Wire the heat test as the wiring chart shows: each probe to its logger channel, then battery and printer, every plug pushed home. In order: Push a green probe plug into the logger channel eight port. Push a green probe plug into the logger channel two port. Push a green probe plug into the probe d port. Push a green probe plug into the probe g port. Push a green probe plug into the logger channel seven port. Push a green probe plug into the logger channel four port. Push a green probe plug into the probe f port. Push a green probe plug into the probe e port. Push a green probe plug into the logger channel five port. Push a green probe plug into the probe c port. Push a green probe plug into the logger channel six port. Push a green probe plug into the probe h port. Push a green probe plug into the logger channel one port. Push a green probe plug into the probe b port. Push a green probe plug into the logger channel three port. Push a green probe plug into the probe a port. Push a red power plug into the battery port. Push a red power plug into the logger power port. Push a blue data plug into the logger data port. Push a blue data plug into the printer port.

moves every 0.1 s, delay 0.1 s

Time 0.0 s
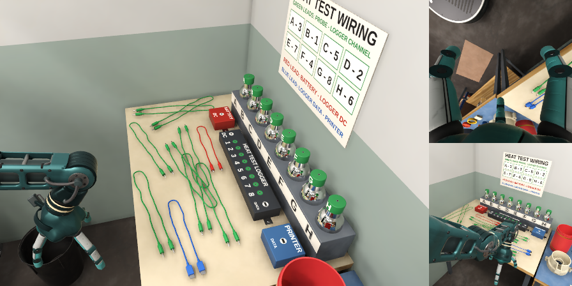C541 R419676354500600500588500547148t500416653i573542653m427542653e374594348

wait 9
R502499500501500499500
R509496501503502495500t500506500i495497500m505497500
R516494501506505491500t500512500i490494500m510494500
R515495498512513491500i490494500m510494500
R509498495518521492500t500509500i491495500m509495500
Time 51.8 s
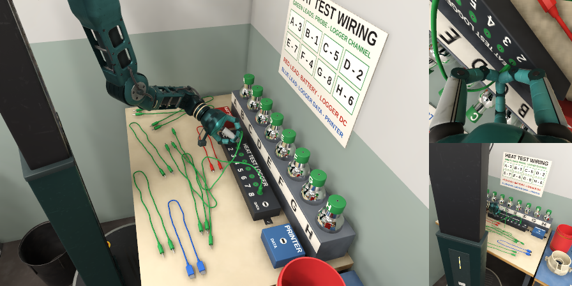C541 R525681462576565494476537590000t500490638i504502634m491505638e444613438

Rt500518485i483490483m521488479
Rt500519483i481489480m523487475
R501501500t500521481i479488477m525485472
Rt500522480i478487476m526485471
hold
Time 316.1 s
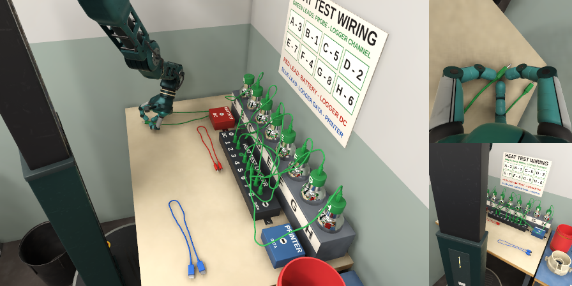C541 R437699510444582509472471591012t500486636i513507637m487507636e450606471

Rt500504501i496497500m504498501
Ri496497500m504498501
Rt500504501i496497500
Rt500500499i498499499m501499499
R498502498t500502497i496498497m504498496
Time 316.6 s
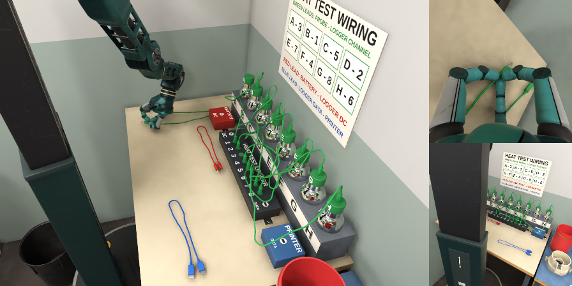C541 R437699510444582509472470591007t500488637i510506637m489506638e450606471

Rt500502497m505497495
hold
Ri498499499
Rt500503498
Rm505497496
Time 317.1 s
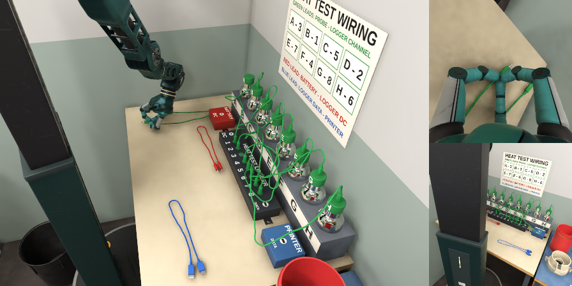C541 R437699510444582510472470591006t500488636i508505634m489506636e450606471

R499500498t500504497m506496495
R499497498i498499500m506496495
R499494499t500505496i497498499m507495494
R499492500m507495494
R500489500t500506496i496498498m508495494
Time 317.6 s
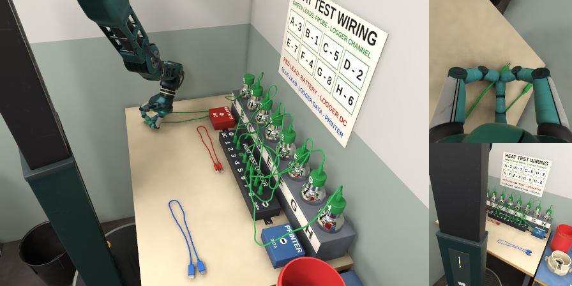C541 R437697510444582509472471591005t500489636i508504635m490506636e449608468

R500487499t500507496i493496495m509495494
R500486499i492496495m509495493
R500485500t500508496i493496495m510494493
R500488500t500508495i493496495m511494492
Rt500509494i492496494m512493491
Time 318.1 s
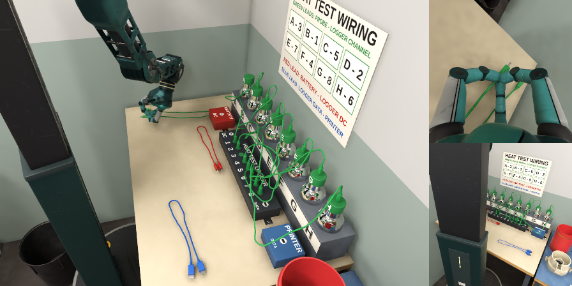C541 R437690510444582509472471592002t500490636i505503633m491505636e447611463

R500499500i491495494m513493490
Rt500510493i491495493m513492489
Rt500511492i490494492m514492488
R502496501502498498500
R505489503505496495500t500512492i489493491m516491487
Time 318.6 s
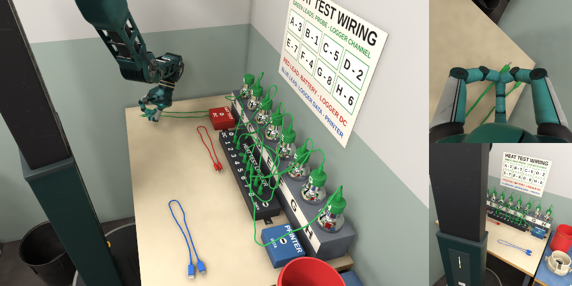C541 R437689510444582509471470591001t500490636i505503633m491505637e447611462

R508487496507493491500
R512492482508489487500t500513490i488493489m517490485
R515496468507485486500t500514489i487492488m518490484
R516497459505483488500i486492488m518489483
R516497453503483490500t500515488i485492487
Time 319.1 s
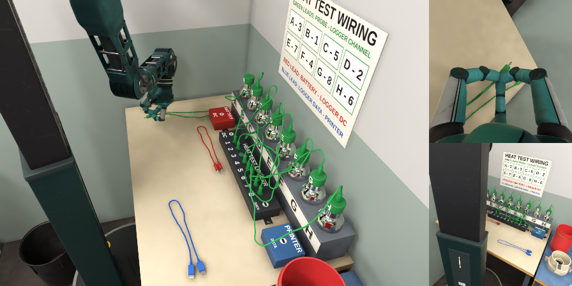C541 R445685496462592509442468575001t500490637i505503634m491505637e441617444

R516496449500483493500m519489482
R517496448497486495500t500516488i484491486m520488481
R518496447495489495500t500516487i484491485m521488480
R518496446492493495500
R518496445490497495500t500518485i482490483m522487478
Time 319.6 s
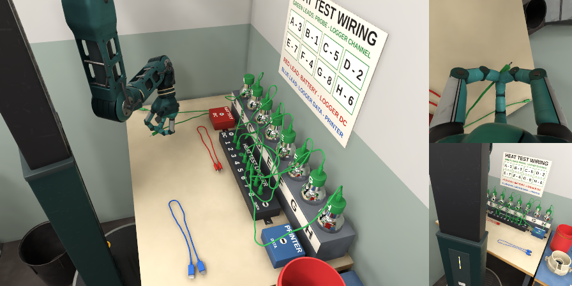C541 R455682467470595494425481564001t500490637i505503634m491505637e435619423

R517497445489501495500
R516498447488505495500i482489482m523487477
R515499448486509494500t500519484i481489481m523486476
R512499449485512493500m524486475
R509499450485513493500t500520483i480489480m524486474
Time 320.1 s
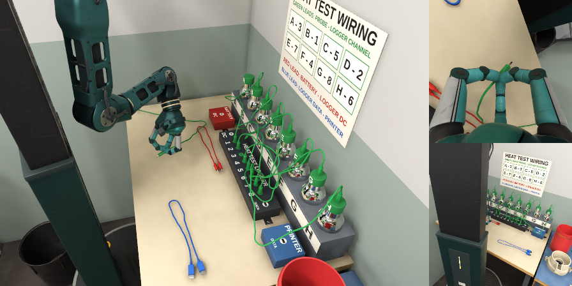C541 R463681441477595477433501574000t500490637i505503634m491505638e427617414

R507498451485514492500
R505497452484516491500t500521482i479488478m525485472
R503497453484517491500
R501497455483516490500t500521481i479488476m526485471
R501495457482516488500
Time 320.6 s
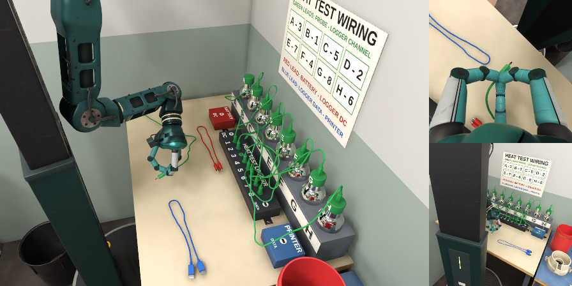C541 R465679414482589458458532585000t500490637i504503634m491505638e419616414

R506494461483515484500
R513493466483513480500
R524493479487508478500
R536494495492501477500
R543495510497496477500
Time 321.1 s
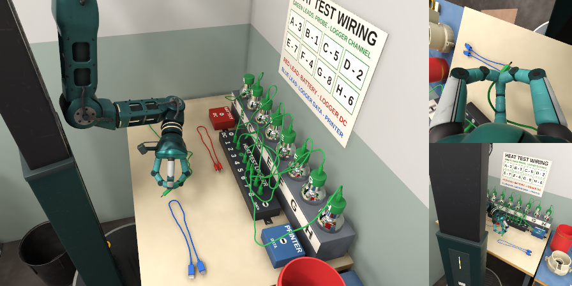C541 R476675400503580439491560579000t500490637i504503634m491505638e419617418

R544496520501493479500t500520483i480488479m525486474
R542497527504491481500t500517486i483490484m521488479
R539497532506490483500t500516487i484491485m520488480
R537496536507490485500
R535496539508490487500
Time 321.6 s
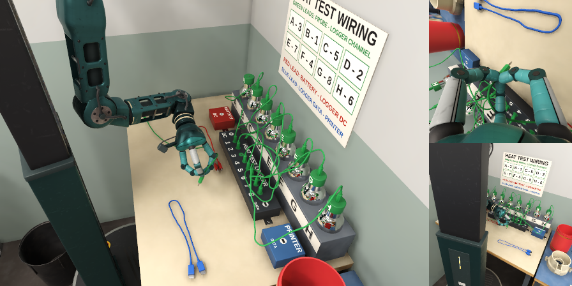C541 R501672418541576451498555584000t500490637i505503634m491505638e427618420

R532497541509490488500
R530497543510490488500
R528497544510491489500
R527499544510491490500t500517486i483490484m522488479
R527502542509491492500m521488479
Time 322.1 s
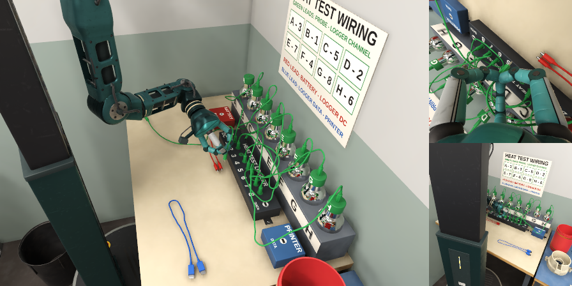C541 R516671440562573471494542591000t500490637i505503634m491505638e435619426

R526506536508493493500t500518485i482490482m523487477
R523511527506495495500t500520482i480488479m525486473
R519516516504497498500t500522480i478487476m526485470
R512514507
R505507502
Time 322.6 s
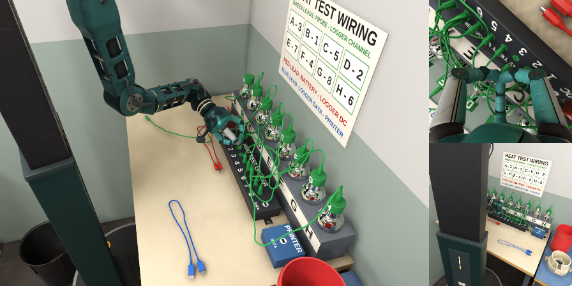C541 R527677453569570482489534593000t500490637i505503634m491505638e443618435

Rt500521482i479488479m525485473
Rt500517486i483490484m522487479
Rt500517487i484491485m521488480
hold
Rt500517486
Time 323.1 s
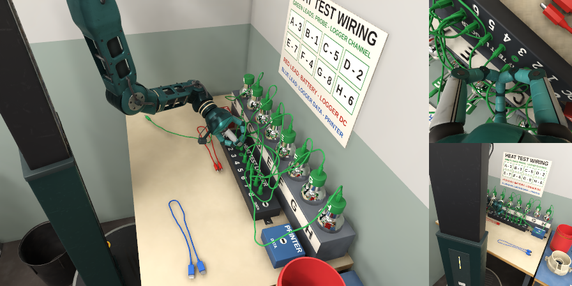C541 R527678453569570483489534594000t500490638i505503635m491505638e443618435

R500502501500500499500
R500504501500500498500
R500505501500500498500
R500505501
R500507501t500518485i483490483m522487478
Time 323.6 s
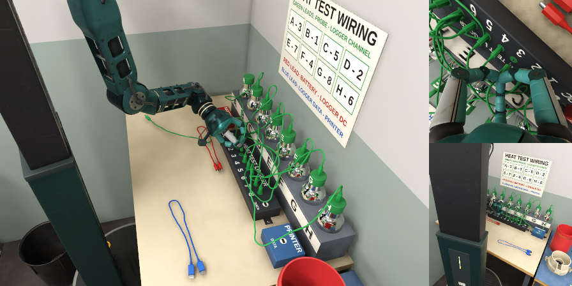C541 R527679453571569483490534594000t500490638i505503635m491505638e444618436

R500509500t500520483i480489480m524486474
R499508500500500500500t500521481i479488477m526485471
R499505500t500522480i478487476m527485470
hold
hold
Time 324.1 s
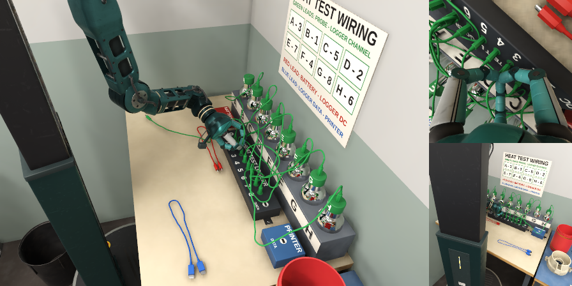C541 R527682453571568483490534594000t500490638i505503635m491505638e445618437

hold
hold
hold
R500505500
R500509500
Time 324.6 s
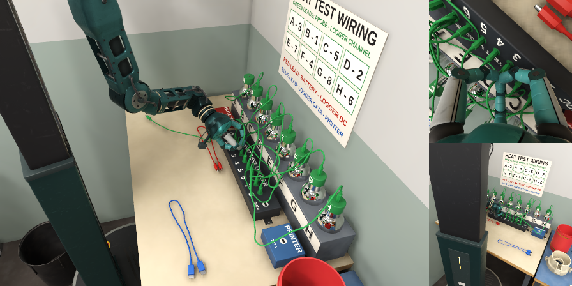C541 R527682453571568483491534594000t500490638i504503635m491505638e445618437

R499512500
R499514500
R500512500
hold
R500506500
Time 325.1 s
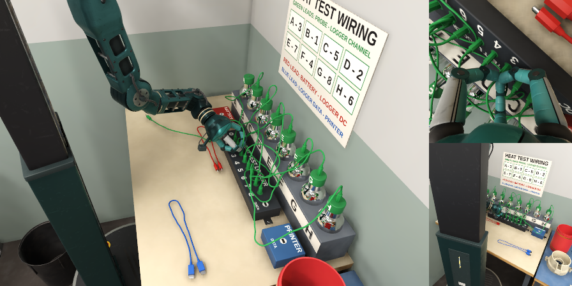C541 R527684453572567483491534594000t500490638i504503634m491505638e446618438

R499502500
R500500500
R500498500
hold
hold
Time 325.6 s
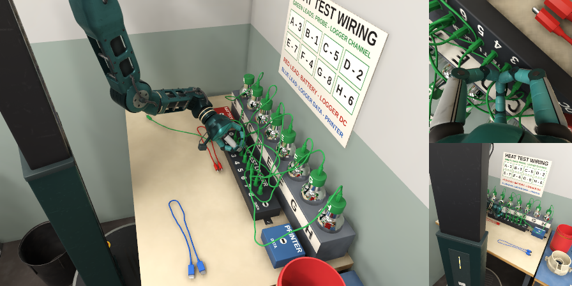C541 R527684453570569483490534594000t500490638i505503635m491505638e445618437

hold
Rt500516486i485491484m520488479
Rt500502494i499499495m506497491
Rt500492499i510506501m494503497
Rt500491499i511506502m492504498
Rt500490501m491505501
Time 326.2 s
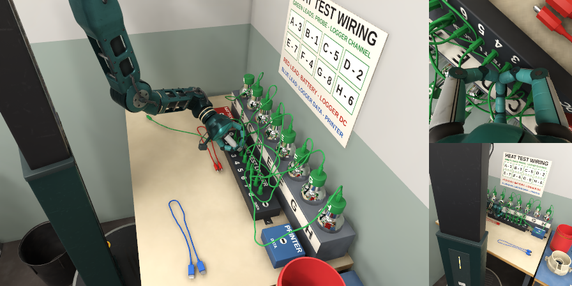C541 R528683453571569483490534594011t500485636i511506634m488507635e445618437

Rt500496500m493504501
Rm495503501
Rt500501500
Rt500501500
hold
Rm500500501
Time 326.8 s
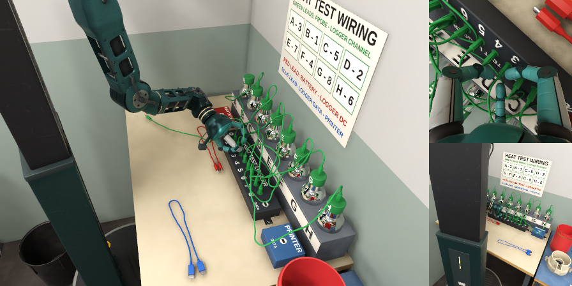C541 R527683453571569483490534594022t500481636i515509636m481511636e445618437

R498497501m501500501
R491488503
R483479506501500500500m502499500
R472474506504502501500
R464473507509503503500m502499500
R459481509514504507500
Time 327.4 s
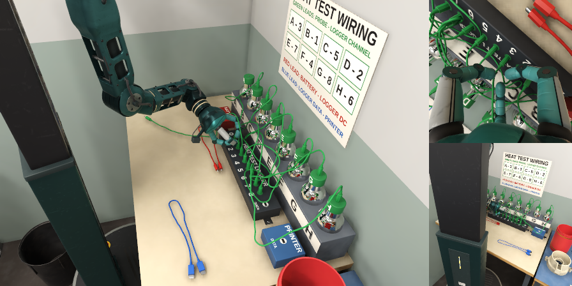C541 R518674455569570484492529595021t500481636i515509636m484510637e438619429

R456490511517504511500
R457498516519503514500
R460505521519501515500
R463511525519500515500
R465514528519500516500
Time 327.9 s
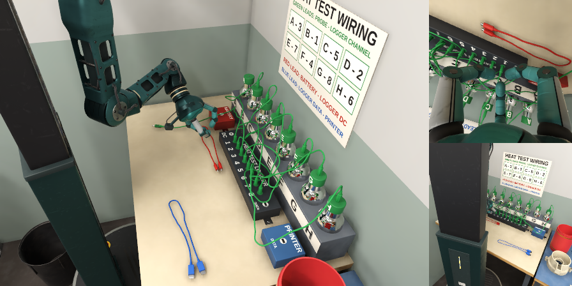C541 R495672464552585507493496600020t500481636i515509636m484509637e432618420

R466515531518501517500
R466515532517502517500
R467515532516504518500
R468514532514506520500
R468513532510508522500
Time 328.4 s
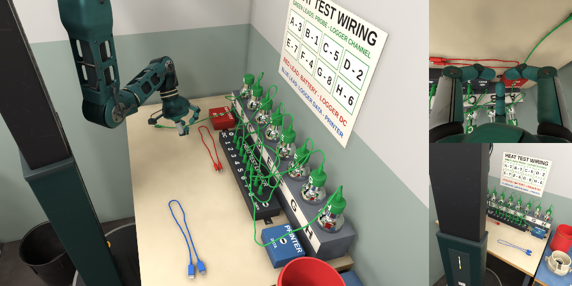C541 R476680481526591533504465594020t500481636i515509636m484509637e433619421

R468512531507509523500
R466511531506509524500
R465509531505508523500
R464506530505508522500
R464505529506508522500
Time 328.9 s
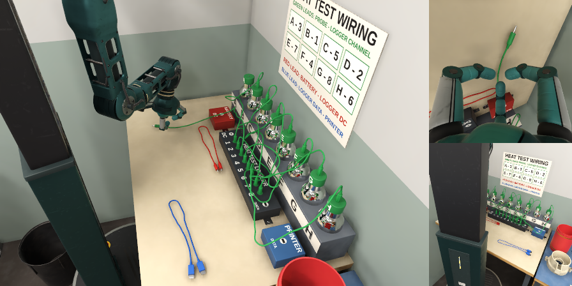C541 R456685498494591542534462586020t500481636i515509636m484509637e438619431

R467506526505508520500
R472507522504508517500
R479511518503506513500
R485514513502504509500
R493510507
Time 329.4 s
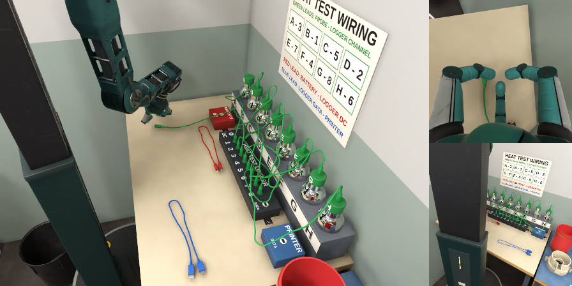C541 R440690511473582550555470578020t500481636i515509636m484509637e441618437

R498503502500501501500
hold
hold
R502490500500496500500
R504480501500491499500
